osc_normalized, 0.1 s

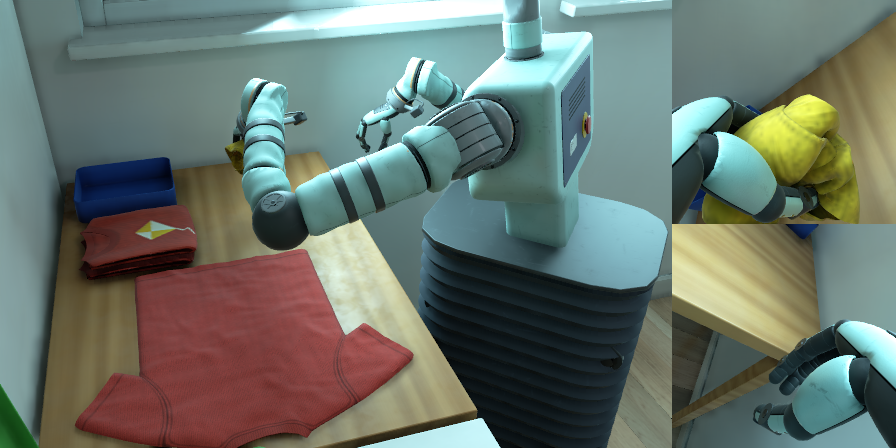R 421 -152 846, 0 0 -100, 94 35 0, 19, tips 13 24 105, 18 56 105, 4 55 105. L 557 166 913, 4 -3 -100, -90 42 -5, 22, tips 13 -17 105, 18 -52 105, 4 -51 105. Base. Camera -192 1156 1536, 41 -74 -53, -88 -48 0

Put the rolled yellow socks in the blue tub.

[0.002, -0.001, -0.001, 0.000, 0.000, 0.000, 0.52, 0.000, 0.000, 0.000, 0.000, 0.000, 0.000, 0.000, 0.000, 0.000, 0.013, -0.001, 0.002, 0.000, -0.004, 0.006, 0.50, 0.000, 0.000, 0.000, 0.000, 0.000, 0.000, 0.000, 0.000, 0.000, 0.000, 0.000, 0.000]
